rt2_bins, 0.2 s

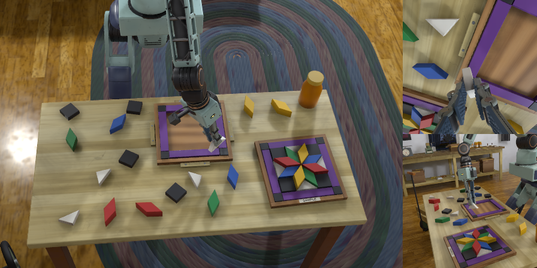R 489 162 95, 1 29 -96, -79 -58 -18, 16. Base. Camera 1348 -12 1334, -57 9 -81, 10 99 4

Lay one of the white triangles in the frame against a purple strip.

0 114 121 128 144 119 150 237 128 128 128
